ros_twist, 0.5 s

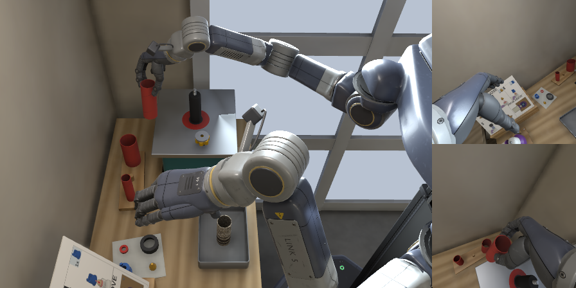R 655 -375 387, 26 22 -94, 64 -77 0, 34, tips 15 17 124, 23 67 125, 6 66 125, -10 41 57, -22 41 51. L 555 136 578, 9 -13 -99, -98 17 -11, 96, tips 15 12 123, 21 -106 124, 4 -106 125, -13 -107 122, -28 -104 102. Base. Camera 522 486 1163, -5 -64 -77, -100 6 1

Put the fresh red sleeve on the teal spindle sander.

right_twist: {linear: {x: -0.182, y: -0.102, z: 0.077}, angular: {x: 0.00, y: 0.00, z: 0.00}}
right_gripper: {position: 0.020}
right_thumb: {thumb_x: 0.000, thumb_y: 0.000, thumb_z: 0.000}
right_index: {index_x: 0.000, index_y: 0.000, index_z: 0.000}
right_middle: {middle_x: 0.000, middle_y: -0.002, middle_z: 0.000}
right_ring: {ring_x: 0.000, ring_y: 0.000, ring_z: 0.000}
right_little: {little_x: 0.000, little_y: 0.000, little_z: 0.000}
left_twist: {linear: {x: 0.000, y: 0.000, z: 0.000}, angular: {x: 0.00, y: 0.00, z: 0.00}}
left_gripper: {position: 0.096}
left_thumb: {thumb_x: 0.000, thumb_y: 0.000, thumb_z: 0.000}
left_index: {index_x: 0.000, index_y: 0.000, index_z: 0.000}
left_middle: {middle_x: 0.000, middle_y: 0.000, middle_z: 0.000}
left_ring: {ring_x: 0.000, ring_y: 0.000, ring_z: 0.000}
left_little: {little_x: 0.000, little_y: 0.000, little_z: 0.000}
cmd_vel: {linear: {x: 0.000, y: 0.000}, angular: {z: 0.000}}
